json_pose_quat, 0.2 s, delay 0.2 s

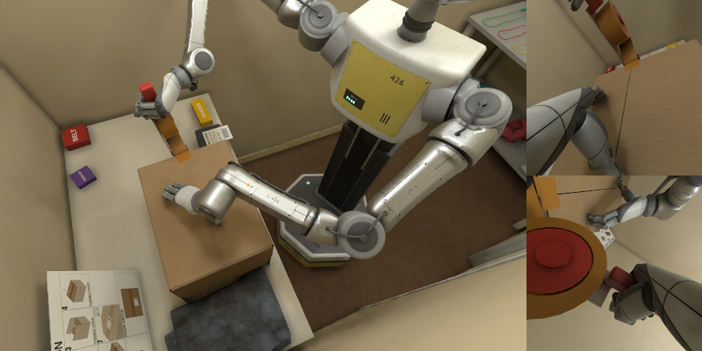R 597 -471 1245, 80 -60 -11, 59 80 -8, 0, tips 23 65 115, 21 41 72, 6 40 71, -11 39 66. L 632 -211 1036, 1 0 -100, -21 98 0, 104, tips 6 40 114, 24 -142 112, 6 -143 113, -11 -143 108. Base. Camera 770 172 1886, -37 -32 -87, -69 73 2
{"right": {"position": [0.597, -0.471, 1.245], "rotation": [0.624, 0.208, 0.716, -0.235], "gripper": 0.000, "thumb": [0.023, 0.065, 0.115], "index": [0.021, 0.041, 0.072], "middle": [0.006, 0.040, 0.071], "ring": [-0.011, 0.039, 0.066]}, "left": {"position": [0.632, -0.211, 1.036], "rotation": [0.004, -0.104, 0.995, -0.001], "gripper": 0.104, "thumb": [0.006, 0.040, 0.114], "index": [0.024, -0.142, 0.112], "middle": [0.006, -0.143, 0.113], "ring": [-0.011, -0.143, 0.108]}, "base": [0.000, 0.000, 0.000]}

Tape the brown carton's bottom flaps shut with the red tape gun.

{"right": {"position": [0.599, -0.466, 1.241], "rotation": [0.622, 0.248, 0.713, -0.209], "thumb": [0.028, 0.087, 0.097], "index": [0.022, 0.049, 0.057], "middle": [0.006, 0.050, 0.068], "ring": [-0.011, 0.044, 0.051]}, "left": {"position": [0.631, -0.212, 1.030], "rotation": [0.000, -0.105, 0.995, -0.001], "thumb": [0.006, 0.035, 0.118], "index": [0.025, -0.142, 0.112], "middle": [0.008, -0.142, 0.113], "ring": [-0.011, -0.143, 0.109]}}
